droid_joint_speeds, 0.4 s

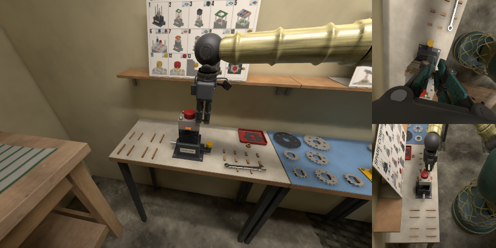R joints 131 36 72 113 -57 -85 -9, 601 -56 220, 1 1 -100, -98 19 -1, 12. Torso joints 443. Camera 138 1 509, 82 2 -57, 2 -100 0

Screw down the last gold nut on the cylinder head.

[0.29, -0.11, -0.31, 0.05, 0.21, 0.24, 1.82, 1.00, -0.001]
